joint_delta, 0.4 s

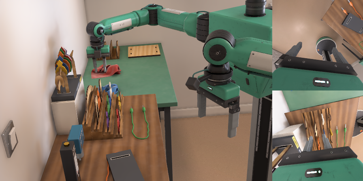R joints 95 85 -94 98 -90 90 -50, 493 -585 217, 1 0 -100, -89 46 0, 34. L joints 114 62 -96 107 -74 101 -135, 529 345 374, 0 -1 -100, -1 -100 1, 110. Torso joints 710. Camera 1054 951 852, -40 -81 -43, -88 47 -7

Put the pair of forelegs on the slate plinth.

R484501493497496477498500
